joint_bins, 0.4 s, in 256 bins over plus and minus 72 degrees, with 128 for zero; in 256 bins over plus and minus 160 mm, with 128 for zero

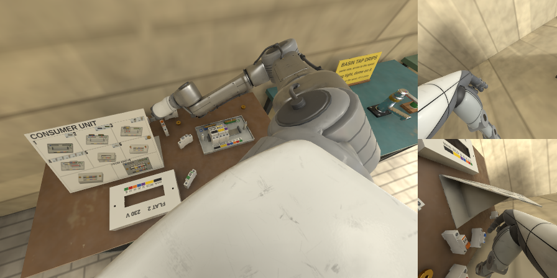R joints 44 63 -82 102 3 -13 17, 639 -234 136, 60 -8 -79, 17 98 3, 51, tips 11 5 134, 17 96 136, 7 47 80, -11 43 71. L joints -25 54 74 123 -95 52 -87, 379 538 671, 84 -53 7, -54 -84 7, 104, tips 9 10 133, 25 -112 135, 6 -113 135, -11 -113 131. Torso joints 935. Base. Head -43 58. Camera 101 -47 759, 38 -36 -85, -69 -73 0

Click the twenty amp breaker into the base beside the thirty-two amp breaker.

148 111 105 86 128 182 114 125 128 128 128 128 128 128 128 128 128 128 128 128 128 128 128 128 128 128 128 255 128 128 128 128 128 128 128 128 128 128 128 128 128 128 128 128 128 128
